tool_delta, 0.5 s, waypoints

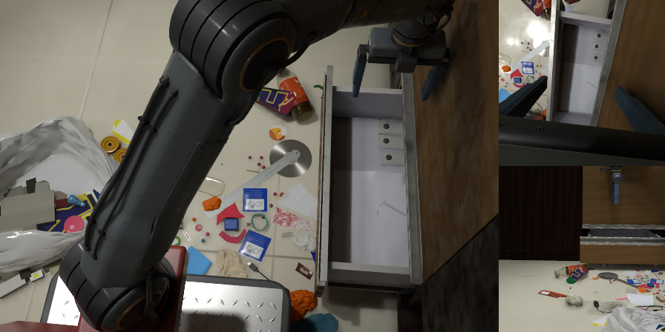R 244 903 602, 0 100 0, 100 0 -9, 128. Camera 1321, -4 90 44, 100 5 0

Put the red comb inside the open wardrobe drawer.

R510481511500500502482
